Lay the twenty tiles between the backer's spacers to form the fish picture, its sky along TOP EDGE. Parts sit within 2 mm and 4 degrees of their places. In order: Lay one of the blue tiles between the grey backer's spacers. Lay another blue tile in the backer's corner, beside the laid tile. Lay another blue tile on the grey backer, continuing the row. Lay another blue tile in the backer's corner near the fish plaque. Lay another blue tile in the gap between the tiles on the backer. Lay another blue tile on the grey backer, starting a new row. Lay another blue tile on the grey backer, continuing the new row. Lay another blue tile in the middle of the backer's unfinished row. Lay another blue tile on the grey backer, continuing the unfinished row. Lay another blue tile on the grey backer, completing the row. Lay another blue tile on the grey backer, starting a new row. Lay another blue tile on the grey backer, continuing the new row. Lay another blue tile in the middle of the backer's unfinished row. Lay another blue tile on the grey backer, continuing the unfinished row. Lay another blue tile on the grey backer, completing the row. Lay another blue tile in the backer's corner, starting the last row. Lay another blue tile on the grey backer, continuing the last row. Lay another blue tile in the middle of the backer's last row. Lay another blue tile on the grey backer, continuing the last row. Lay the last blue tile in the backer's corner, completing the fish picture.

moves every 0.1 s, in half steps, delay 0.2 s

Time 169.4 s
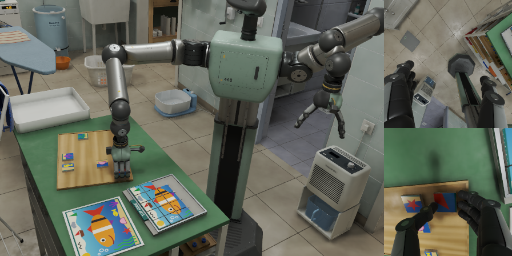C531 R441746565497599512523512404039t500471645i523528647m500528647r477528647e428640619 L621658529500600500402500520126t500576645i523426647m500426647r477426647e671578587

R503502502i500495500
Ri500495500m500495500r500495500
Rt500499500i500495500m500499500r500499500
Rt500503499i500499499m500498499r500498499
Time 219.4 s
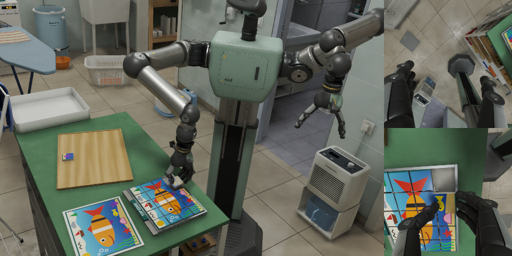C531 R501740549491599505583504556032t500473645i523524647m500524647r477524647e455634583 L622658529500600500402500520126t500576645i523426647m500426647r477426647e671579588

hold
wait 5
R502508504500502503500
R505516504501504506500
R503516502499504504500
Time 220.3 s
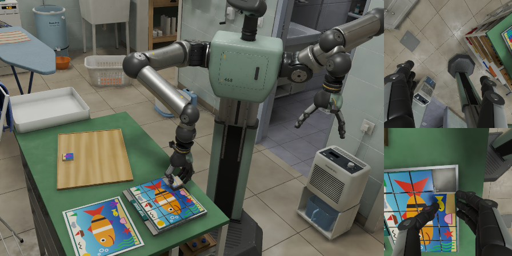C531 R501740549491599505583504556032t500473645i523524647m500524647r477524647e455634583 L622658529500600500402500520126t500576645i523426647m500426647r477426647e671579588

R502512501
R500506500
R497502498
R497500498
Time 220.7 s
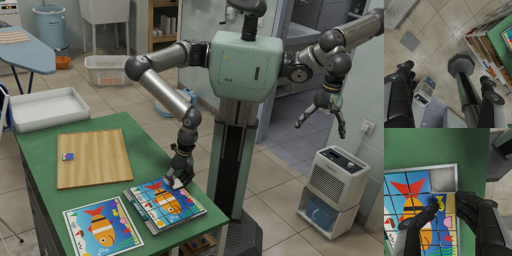C531 R502743549489599506584506554032t500473645i523524647m500524647r477524647e457636581 L622658529500600500402500520126t500576645i523426647m500426647r477426647e671579587

R498500499t500511497i500495499m500495499r500495499
Rt500504499i500498500m500498500r500498500
R500498500t500499500i500501500m500501500r500501500
hold
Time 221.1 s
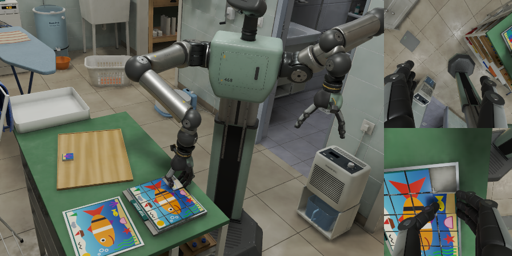C531 R501744548489599506584506554033t500474645i523524647m500524647r477524647e457636581 L622658529500600499402500520126t500576645i523426647m500426647r477426647e671579588

Rt500499500i500501500m500501500r500501500
Rt500498500i500501500m500501500r500501500
Rt500497500i500503500m500503500r500503500
Rr500503500
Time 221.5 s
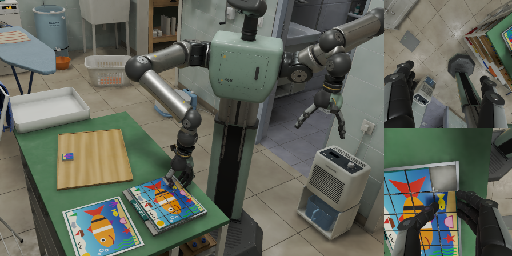C531 R501744548489599506584506554034t500473645i523525647m500525647r477525647e458636581 L622658529500600500402500520126t500576645i523426647m500426647r477426647e671579587

hold
hold
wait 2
R499486502
R496474502
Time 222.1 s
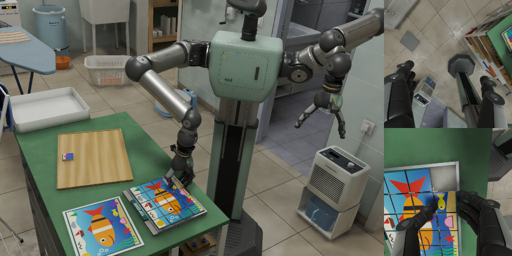C531 R501744548489599506584506554040t500470645i523528647m500528647r477528647e457636581 L622658529500600500402500520126t500576645i523426647m500426647r477426647e671579588

R481468508500508500500
R462470516500518500500
R433476524497528500500e450484545
R407482532497538500500e437486562
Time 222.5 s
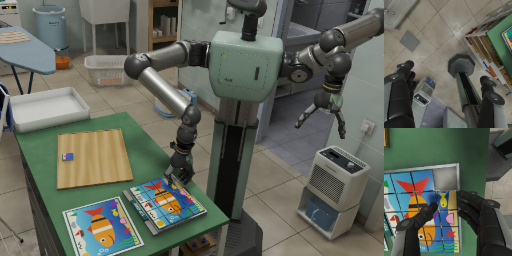C531 R501740548489599505584506554040t500470645i523528647m500528647r477528647e456634583 L622658529500600500402500520126t500576645i523426647m500426647r477426647e671579588

R391490537497546500500t500501500
R383496541497550500500
R379498543496552502500
R380498541498552503500
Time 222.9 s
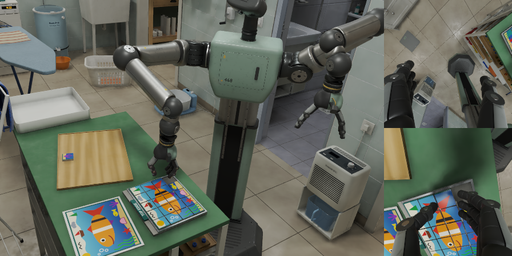C531 R485736553490599506594507532040t500470645i523528647m500528647r477528647e442631596 L622658529500600500402500520126t500576645i523426647m500426647r477426647e671579588

R383498541498552503500e459506580
R384498539498552503500e466504577
R383498541498552503500e472508576
R383498541498550503500e478512569
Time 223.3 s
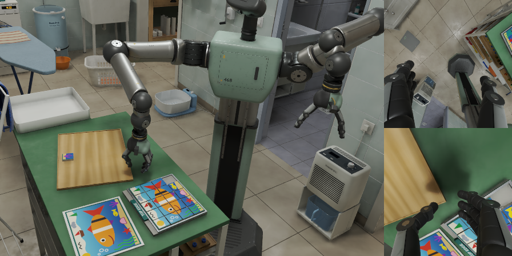C531 R455736563493599508599508488039t500471645i523528647m500528647r477528647e429633616 L621658529500600499402500520126t500576645i523426647m500426647r477426647e671579587

R382496538498550503500e483510558
R381498540499552504500e490506543
R383500541499552504500
R384498539498552506500
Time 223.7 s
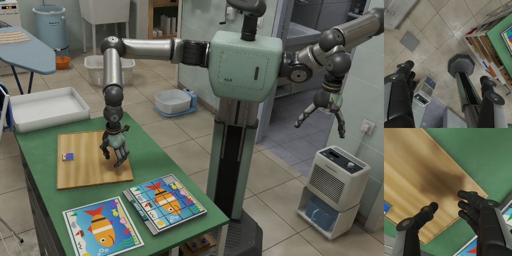C531 R428735572495600508587509451039t500471645i523528647m500528647r477528647e424635632 L621658529500600499402500520126t500576645i523426647m500426647r477426647e671578587

R383502541500552507500
R383506541501550506500
R395514535499546504500
R407520532499542504500
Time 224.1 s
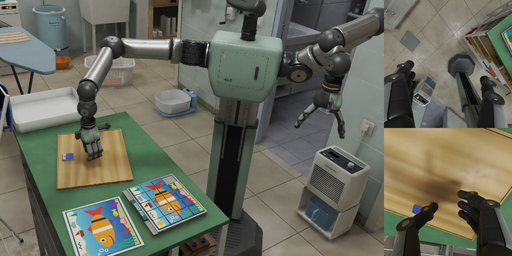C531 R405736579496599509564510424039t500471645i523528647m500528647r477528647e423638639 L621658529500600500402500520126t500576645i523426647m500426647r477426647e671579587

R431518525501532506500
R453512515500520503500
R475506509500510503500
R490504507500506503500
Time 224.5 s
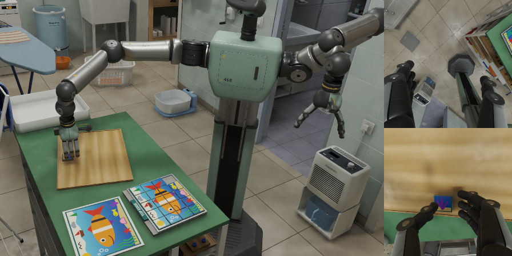C531 R381740587497599511533511406039t500471645i523528647m500528647r477528647e423641635 L621658529500600499402500520126t500576645i523426647m500426647r477426647e671579587

hold
hold
R502498501
hold
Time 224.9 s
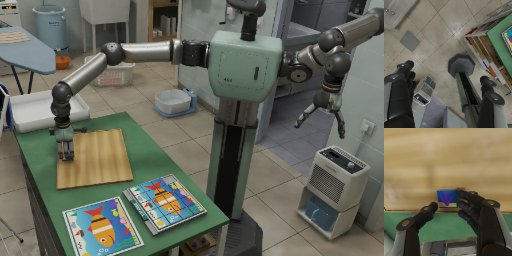C531 R377742589497599512527512404039t500471645i523528647m500528647r477528647e424642632 L621658529500600499402500520126t500576645i523426647m500426647r477426647e671579587

hold
hold
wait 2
R507496500
hold
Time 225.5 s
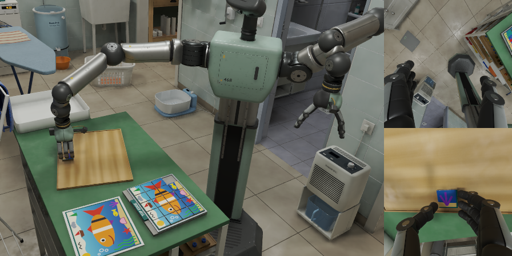C531 R377742589497599512527512405039t500471645i523528647m500528647r477528647e424642632 L621658529500600500402500520126t500576645i523426647m500426647r477426647e671579587

hold
R503496502
hold
R503498502
R502508501
R499516502498500499500
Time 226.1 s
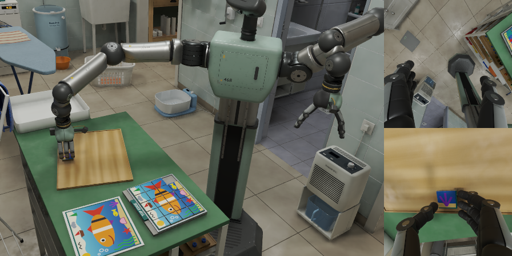C531 R378742588497599512527512405039t500471645i523528647m500528647r477528647e424642632 L621658529500600500402500520126t500576645i523426647m500426647r477426647e671579587

R499520502e503504482
R500516500
R503510500
R503504502t500502500i500498500m500498500r500498500
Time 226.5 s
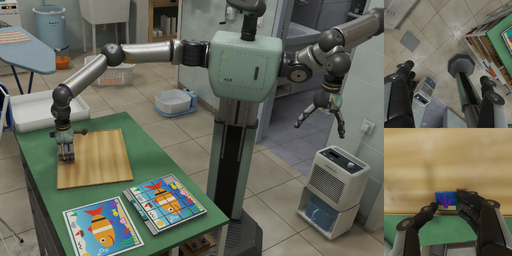C531 R377745588497599511527511404039t500471645i523528647m500528647r477528647e424643631 L621658529500600499402500520126t500576645i523426647m500426647r477426647e671579587

R503500502t500506500i500494500m500494500r500494500
hold
Rt500506500i500494500m500498500r500494500
Rt500503499i500498499m500498499r500498499
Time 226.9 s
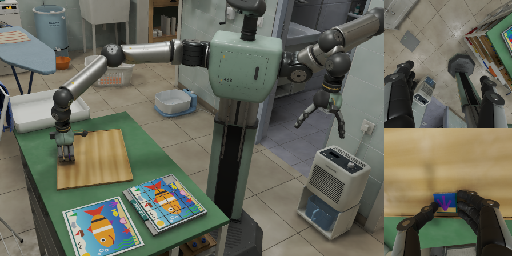C531 R377747588497599511527511404036t500472645i523526647m500526647r477526647e424643630 L621658529500600499402500520126t500576645i523426647m500426647r477426647e671579587

Rt500508497i500496498m500495498r500496498
R502502504t500513496i500494498m500493498r500494498
Rt500515495i500492498m500492498r500493498
hold
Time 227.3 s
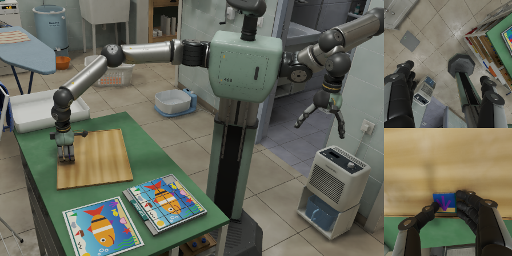C531 R377747588497599511527511404033t500473645i523524647m500524647r477524647e424643630 L621658529500600500402500520126t500576645i523426647m500426647r477426647e671579587

hold
R503486502
R506472502500498500500
R520458497500486500500
R538454494499470502500
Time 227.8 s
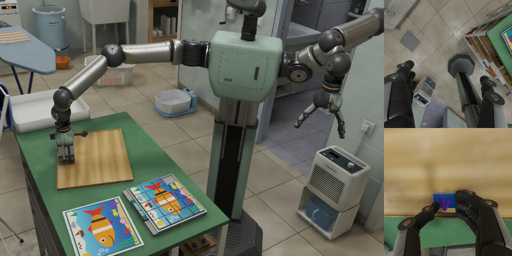C531 R377747588497599511527512405033t500474645i523524647m500524647r477524647e424643630 L621658529500600500402500520126t500576645i523426647m500426647r477426647e671579587

R565460487497448500500
R588470484497428500500
R603484478497414500500
R611494477497406498500
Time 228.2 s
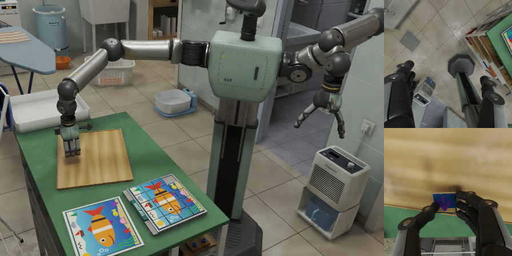C531 R385738586494599509548511413033t500474645i523524647m500524647r477524647e423639639 L621658529500600500402500520126t500576645i523426647m500426647r477426647e671579587

R615498475497404498500
R614498474497404498500e500496513
R611498477498404496500e501492496
R612498475496404495500
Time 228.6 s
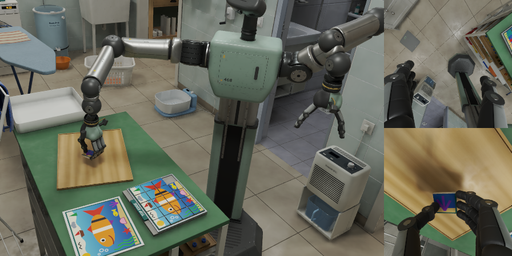C531 R405736582490599502589510455033t500474645i523524647m500524647r477524647e422639648 L621658530500600500402500520126t500576645i523426647m500426647r477426647e670579587

R612498475496406495500
R612498475498404496500
R609498476499404494500
R612500475500404493500
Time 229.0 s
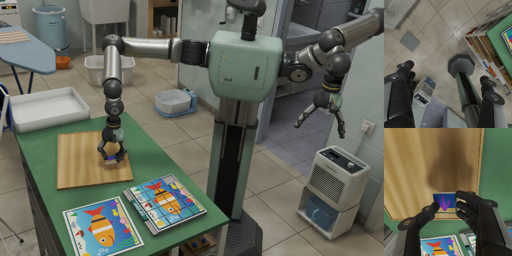C531 R432736575494600493594508534033t500474645i523524647m500524647r477524647e422638647 L621658529500600500402500520126t500576645i523426647m500426647r477426647e670579587

R612498475499404494500
R612498472499404494500
R611500474501404496500
R611504474504404495500e534486397
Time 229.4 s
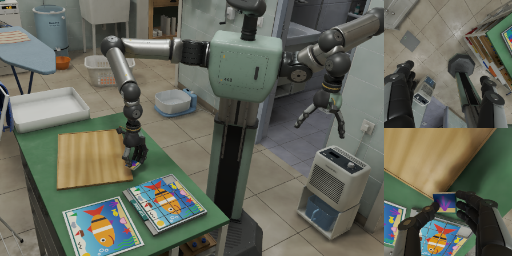C531 R457736569503600492547506588033t500474645i523524647m500524647r477524647e423636635 L621658529500600500402500520126t500576645i523426647m500426647r477426647e670579587

R601508477504412495500e538484401
R590510478502422497500
R568510484501442498500
R545506491500462497500
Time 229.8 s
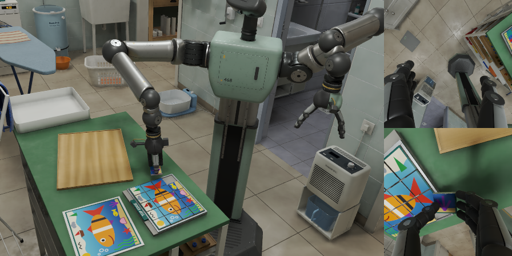C531 R480738563509600498479504598033t500474645i523524647m500524647r477524647e430634615 L622658529500600499402500520126t500576645i523426647m500426647r477426647e670579587

R525502497500478497500
R512502501500490500500
R503500502500496500500
R500500500
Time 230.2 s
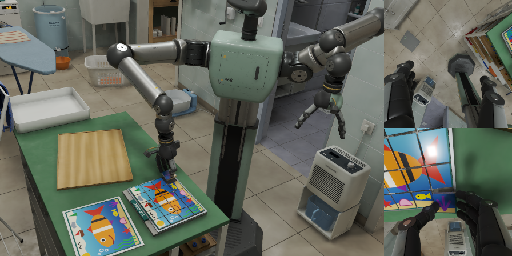C531 R492739561510599503448503585033t500474645i523524647m500524647r477524647e436633604 L622658529500600500402500520126t500576645i523426647m500426647r477426647e671578587

R500498500
hold
hold
hold
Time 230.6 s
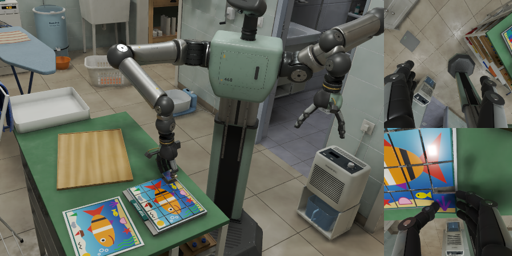C531 R492740561510599503446503584033t500474645i523524647m500524647r477524647e437634603 L622658529500600500402500520126t500576645i523426647m500426647r477426647e671578587

hold
hold
R499500502
hold
R499500502
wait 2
R502506504
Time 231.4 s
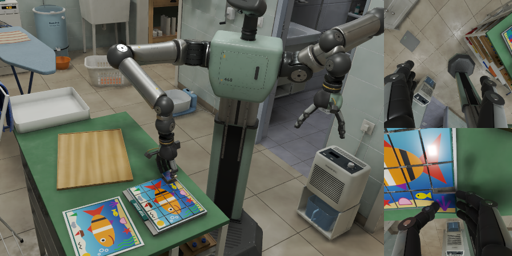C531 R492740560510599503446503584033t500474645i523524647m500524647r477524647e437634603 L622658529500600500402500520126t500576645i523426647m500426647r477426647e671578587

R502516504
R502516504
R500510503
R500506500
R500502497498500499500
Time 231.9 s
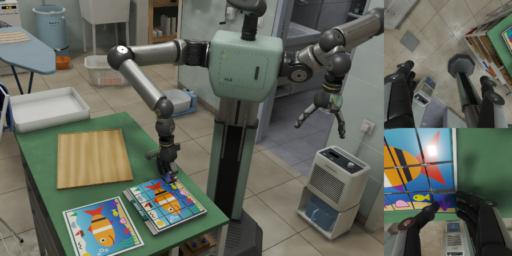C531 R492742561510599503446503584033t500474645i523524647m500524647r477524647e437635602 L622658529500600500402500520126t500576645i523426647m500426647r477426647e671578587

R501500496
R500500497t500511497i500495499m500495499r500495499
Rt500504499i500498500m500498500r500498500
Rt500499500i500501500m500501500r500501500
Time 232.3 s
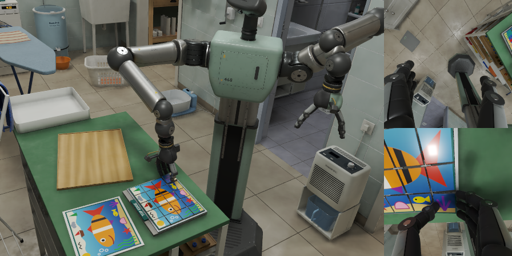C531 R492744560511599503446504584033t500474645i523524647m500524647r477524647e437636602 L622658529500600500402500520126t500576645i523426647m500426647r477426647e671578587

hold
Rt500499500i500501500m500501500r500501500
Rt500498500i500502500m500502500r500502500
Ri500503500m500503500r500503500
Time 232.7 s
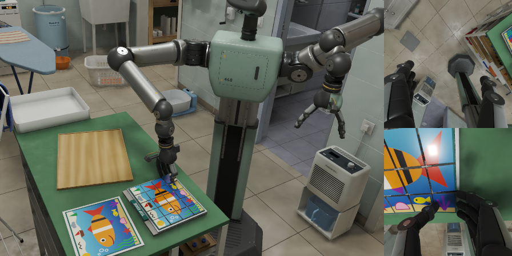C531 R492744560511599502446504584034t500473645i523525647m500525647r477525647e437636602 L622658529500600500402500520126t500576645i523426647m500426647r477426647e671578587

Rt500498500
hold
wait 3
R502486501
R500474500t500499500i500501500m500501500r500501500
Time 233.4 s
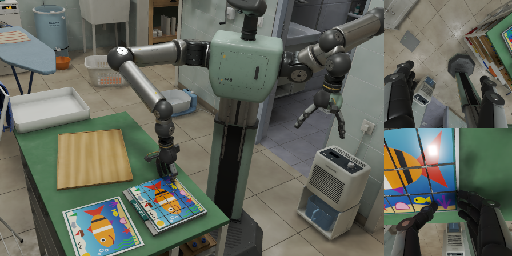C531 R492744560511599502446504584039t500471645i523528647m500528647r477528647e437636602 L622658529500600500402500520126t500576645i523426647m500426647r477426647e671578587

R500468493499500502500t500495500i500505500m500505500r500505500
R501468483499500504500t500492500i500508500m500508500r500508500
R500454467499500504500t500489500i500510500m500510500r500510500e517468481
R500438454498500506500t500488500i500511500m500511500r500511500
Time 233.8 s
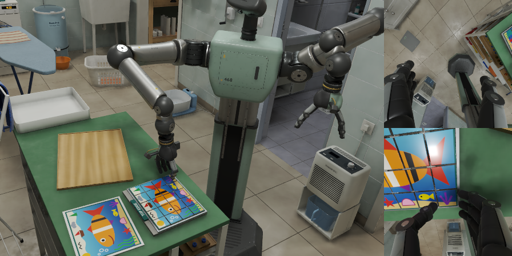C531 R492739558510599502446504584044t500468645i523530647m500530647r477530647e437634603 L622658529500600500402500520126t500576645i523426647m500426647r477426647e671578587

R499424446498500509500
R500420444498500509500
R500424447500500507500
R499432452498500506500
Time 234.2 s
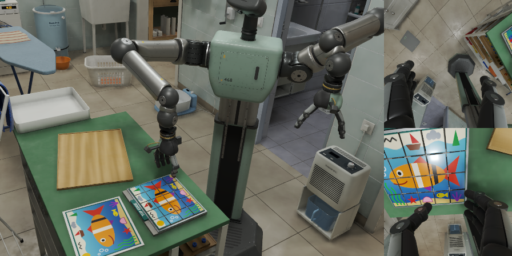C531 R491725548505600501446502584067t500457645i523541647m500541647r477541647e441626598 L622658529500600500402500520126t500576645i523426647m500426647r477426647e671579587

R498448463498500506500i500501500e529466482
R498464476e525466487
R499480489e519472492
R500490497e514480495
